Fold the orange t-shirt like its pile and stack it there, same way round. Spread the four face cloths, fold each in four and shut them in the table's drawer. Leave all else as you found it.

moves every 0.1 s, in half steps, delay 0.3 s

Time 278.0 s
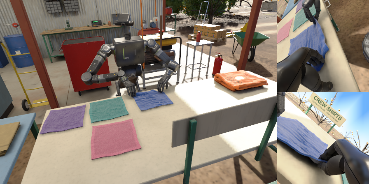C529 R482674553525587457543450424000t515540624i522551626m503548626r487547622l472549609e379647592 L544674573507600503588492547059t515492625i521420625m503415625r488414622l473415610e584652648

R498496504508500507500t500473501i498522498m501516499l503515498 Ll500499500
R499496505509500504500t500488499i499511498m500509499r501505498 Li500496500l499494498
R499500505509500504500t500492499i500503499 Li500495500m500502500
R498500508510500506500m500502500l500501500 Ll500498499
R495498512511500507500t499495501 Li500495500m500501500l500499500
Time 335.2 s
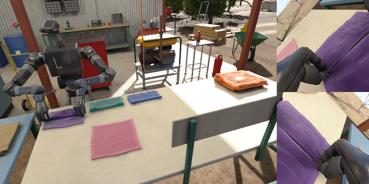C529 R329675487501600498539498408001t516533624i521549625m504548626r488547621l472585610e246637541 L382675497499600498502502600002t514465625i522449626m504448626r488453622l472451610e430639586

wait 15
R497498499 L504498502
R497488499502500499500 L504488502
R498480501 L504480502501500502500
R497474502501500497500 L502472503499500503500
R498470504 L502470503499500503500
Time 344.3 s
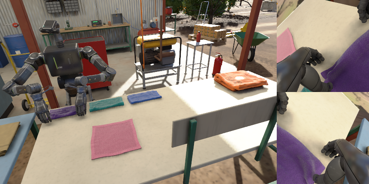C529 R330672490502599516543514411065t515507624i521587626m504587625r487587622l473585610e248634539 L383672504491599514496485599065t515493624i521413625m504414625r488413622l472411609e430637585

R504464484487500494500e494484494 L505464485486500499500
R498440504491500496500 L499440505490500499500
R493420525493500500500 L494418522494500497500
R493410532 L492412530
R493412532497500502500 L493412532496500498500
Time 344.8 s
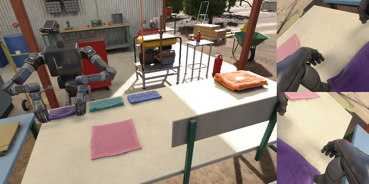C529 R332666485506600507544503410065t515507624i521587626m504587625r487587622l473585610e247631538 L385666498491600503496497600065t515493624i521413625m504414625r488413622l472411609e432634585

R494414529497500502500 L493414532
R494414529496500500500 L494414529498500497500
R493412532496500500500 L494412529498500497500
R494430526 L493430525496500498500
R496460514498498501500 L495460515
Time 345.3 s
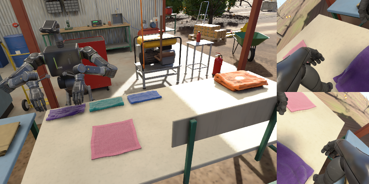C529 R330647491506600503544500410065t515507624i521587626m504587625r487587622l473585610e246625536 L383647504493600500496500600065t515493624i521413625m504414625r488413622l472411609e435628584

hold
hold
hold
hold
hold
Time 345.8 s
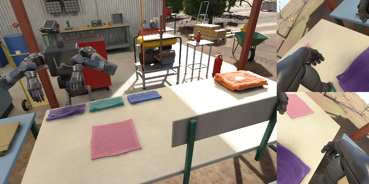C529 R329634495506600501544498410065t515507624i521587626m504587625r487587622l473585610e245619534 L382634509495600498496502600065t515493624i521413625m504414625r488413622l472411609e435623582

B501502500
B505509500
B510518500
L507500500 B516529500
B520537500
B525545499
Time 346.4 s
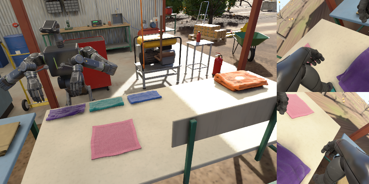C529 R330634494506600501544498410065t515507624i521587626m504587625r487587622l473585610e249619533 L383634508495600498496502600065t515493624i521413625m504414625r488413622l472411609e439623581

B528551499
R499498503 B530556500
B532559500
B533560499
B533560499
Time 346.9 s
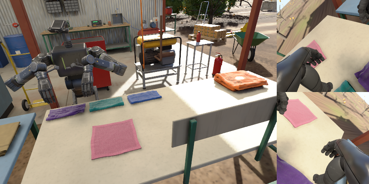C529 R355634488506600501544498410065t515507624i521587626m504587625r487587622l473585610e276619527 L409634501495600498496502600065t515493624i521413625m504414625r488413622l472411609e466623574

B532558500
B530554500
B527550500
B523542499
B519534500
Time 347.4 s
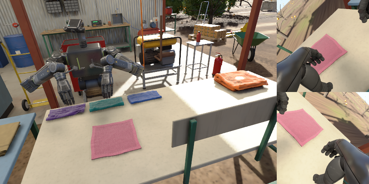C529 R387634480505600501544498410065t515507624i521587626m504587625r487587622l473585610e303619520 L441634493495600498496502600065t515493624i521413625m504414625r488413622l472411609e493623567

B514526500
B509516500
B504507500
hold
hold
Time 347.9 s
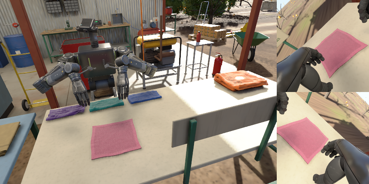C529 R411634473505600501544498410065t515507624i521587626m504587625r487587622l473585610e328619513 L465634487494600498496502600065t515493624i521413625m504414625r488413622l472411609e518623560

hold
hold
hold
hold
hold
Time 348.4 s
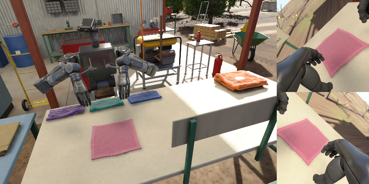C529 R411634473506600501544498410065t515507624i521587626m504587625r487587622l473585610e328619513 L465634487495600498496502600065t515493624i521413625m504414625r488413622l472411609e518623560

hold
R505518481 L506518478
R513540458498502501500 L513540455499502498500
R517556442499502503500 L518556439501502497500
R517554442 L518554439
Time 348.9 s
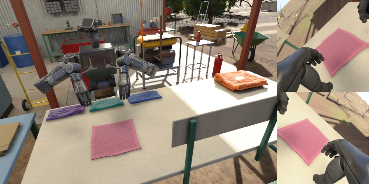C529 R412635472506600501544498410065t515507624i521587626m504587625r487587622l473585610e329620513 L466635485495600497496502600065t515493624i521413625m504414625r488413622l472411609e518623560

R516552444498502501500 L516552440499502498500
R517552446498502501500 L515552443498502497500
R517552446497502502500 L515552443
R516552444 L515552443499502498500
R516554444498502501500 L517552442499502498500
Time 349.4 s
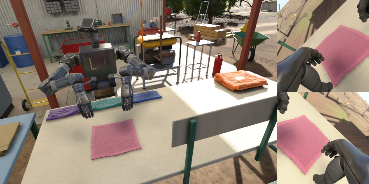C529 R417649458504600500543499410065t515507624i521587626m504587625r487587622l473585610e336625512 L470649470497600498498502600065t515493624i521413625m504414625r488413622l472411609e513627557

R516552444498502501500 L517552442498502497500
R515552445497502502500 L514552441
R515550445497502502500 L514550441498500497500
R516552444 L516550440499502498500
R517548449498502501500 L516548444499502498500
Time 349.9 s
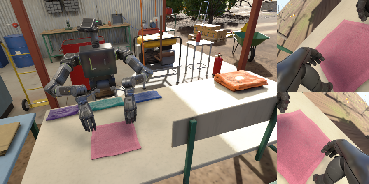C529 R421661445502600500542499409065t515507624i521587626m504587625r487587622l473585610e344627512 L474661456498600499499501600065t515493624i521413625m504414625r488413622l472411609e507629553

R511538466498502501500 L510538464
R504524486 L504524486
R500516500 L500516500
R500514504 L499514503
R499510503 L499510503499500498500
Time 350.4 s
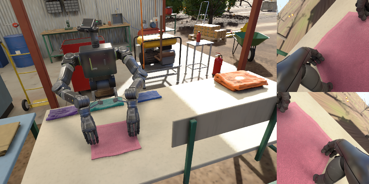C529 R424674433501600499541499409065t515507624i521587626m504587625r487587622l473585610e357628512 L478674444500600499501501600065t515493624i521413625m504414625r488413622l472411609e495629546

hold
L499504503
Li500501500
Lt500499501
R499504503t500506501i500496500m500495501r500495500l499501499 Lt500494500i500505500m500505500r500505500l500505500
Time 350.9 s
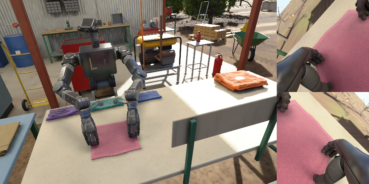C529 R424675433501600498541498409065t515507624i521587626m504587625r487587622l473585610e358629512 L478675444500600498501502600065t515493624i521413625m504414625r488413622l472411609e495629546

Rl499501499
Rt500506500i500496500m500495500r500495500l499502499 Lt500495500i500505500m500505500r500505500l500504500
Ri500495500m500495500r500495500l499503498 L499504503t500495500i500505500m500505500r500505500l500504500
Ri500495500m500494500r500495500l499504498 Lt500495500i500505500m500505500r500505500l500504500
Rt501505500i500495500r500495500 Li500505500m500505500r500505500l500504500
Rt501505500i500495500m500495500r500495500l499508498 Lt501495500i500505500m500505500r500505500l500504500
Rt501505500i500495500m500494500r500495500 Lt501495500i500505500m500505500r500505500l500504500
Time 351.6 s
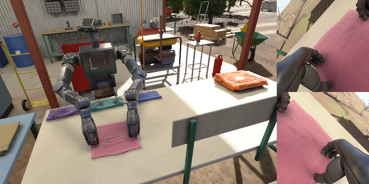C529 R424675433501600498541498409055t514511624i521581626m504580625r488580622l473582611e358629512 L478675444500600498501502600055t514489624i521419625m504420625r488420622l472418609e494629546

Rt500505500i500494500m500494500r500495500 Lt501495500i500505500m500505500r500506500l500504500
Rt500505500i500494500m500494500r500495500 Lt500495500i500505500m500505500r500506500l500504500
Rt500505500i500494500m500494500r500495500 Lt500495500i500505500m500505500r500506500l500505500
Rt501505500i500494500m500494500r500495500 Li500505500m500505500r500506500l500505500
Ri499494500m500494500r500495500 Lt500495500i500506500m500505500r500506500l500505500
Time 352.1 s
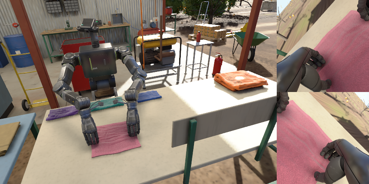C529 R424675433501600498541498409045t515514624i521575626m504573626r488573622l472590609e358629512 L477675444500600498501502600044t515485624i521425625m504426625r488427622l472424609e494629546

Rt501504500i499494500m500494500r500495500 Li500506500m500505500r500506500l500505500
Rt500504500i500493499m500494499r500495500 Lt501495500i500506500m500505500r500506500l500505500
Rt500505500i500493499m500494499r500495500 Lt501495500i500506500m500505500r500506500l500505500
Rt500505500i500494500m500495500r500495500 Lt501495500i500507500m500505500r500506500l500506500
Rt500505500i500496500m500495500r500495500 Lt500495500i500507499m500505500r500506500l500506500
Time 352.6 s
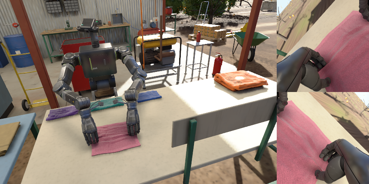C529 R424675433501600498541498409032t515518624i521567626m504565626r488566622l472590609e358629512 L477675444500600498501502600032t514480624i521432626m504433625r488437622l472431609e494629546

Rt500505500i500495500m500495500r500495500 Lt500494500i500507499m500505500r500506499l500506500
Rt500505500i500494500m500495500r500495500 Lt500494500i499507499m500505500r500506499l500506500
Rt500506500m500495500r500495500 Lt500494500m500505500r500506500l500506500
Rt500506500i500494500m500495500r500494500 Lt500494500i500506500m500505500l500506500
Rt500506500i500493499m500494500r500494500 Lt500494500i500506500m500505500r500504500l501506500
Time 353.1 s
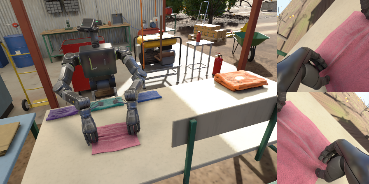C529 R424675433501600498541498409020t515523624i521558626m504557625r488557622l472590609e358629512 L477675444500600498501502600018t515474624i522441626m504441625r488447622l472441609e494629546

Rt500507499i500493498m500494499r500494500 Lt500493500i500506500m500506500l501506500
Rt500507499i500494498m500493499 Lt500492499i500507498m500506499
Rt500504499i499498499m500498499 Lt500496499i500507498m500507499
Rt501519494i498491496m500495497 Lt501487497i499507498m500504498
Rt503535486i498482492m501491495l501499500 Lt503471489i498515494m500507496
